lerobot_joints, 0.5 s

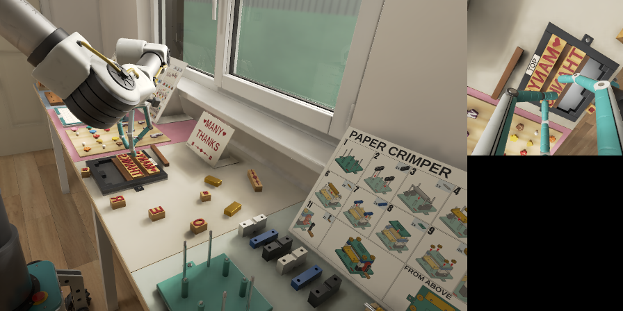R joints 40 22 -60 93 -136 97 58, 432 -4 67, -1 -1 -100, -100 4 1, 49, tips 0 21 186, 31 17 199, -31 18 199. Torso joints 478. Base. Camera 140 -860 495, 56 70 -44, 80 -59 9
{"j1.pos": 39.8, "j2.pos": 21.6, "j3.pos": -60.2, "j4.pos": 92.6, "j5.pos": -135.7, "j6.pos": 96.6, "j7.pos": 58.0, "grip.pos": 28, "thumb_x.pos": 0.0, "thumb_y.pos": 21.5, "thumb_z.pos": 185.6, "index_x.pos": 30.9, "index_y.pos": 17.3, "index_z.pos": 199.1, "middle_x.pos": -30.6, "middle_y.pos": 17.6, "middle_z.pos": 199.4, "t1.pos": 477.5, "forward.pos": 0.0, "left.pos": 0.0, "turn_left.pos": 0.0}

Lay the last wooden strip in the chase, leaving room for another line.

{"j1.pos": 45.6, "j2.pos": 11.4, "j3.pos": -58.0, "j4.pos": 70.7, "j5.pos": -137.5, "j6.pos": 91.5, "j7.pos": 50.9, "grip.pos": 28, "thumb_x.pos": 0.0, "thumb_y.pos": 21.1, "thumb_z.pos": 185.2, "index_x.pos": 31.1, "index_y.pos": 17.3, "index_z.pos": 199.0, "middle_x.pos": -30.4, "middle_y.pos": 17.4, "middle_z.pos": 199.4, "t1.pos": 477.2, "forward.pos": 0.1, "left.pos": -0.1, "turn_left.pos": 0.0}
